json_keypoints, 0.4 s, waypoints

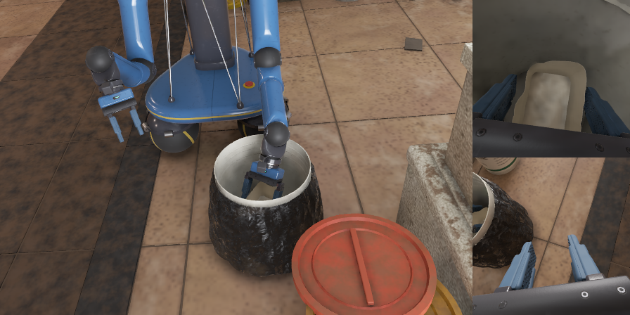R 580 -191 453, 54 28 -80, 46 -89 0, 47. L 635 158 189, 49 -31 -82, -54 -84 0, 94. Camera 1479 180 1153, -74 -7 -67, 0 100 -9
{"right": {"points": [515.7, -224.5, 548.5, 564.6, -161.5, 452.7, 595.5, -221.1, 452.8]}, "left": {"points": [576.7, 195.0, 287.0, 604.5, 109.9, 188.9, 665.7, 206.0, 189.0]}}

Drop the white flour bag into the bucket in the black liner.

{"right": {"points": [515.6, -224.6, 549.1, 564.5, -161.6, 453.3, 595.5, -221.2, 453.5]}, "left": {"points": [573.2, 196.5, 442.3, 600.8, 111.4, 344.1, 662.2, 207.5, 344.2]}}
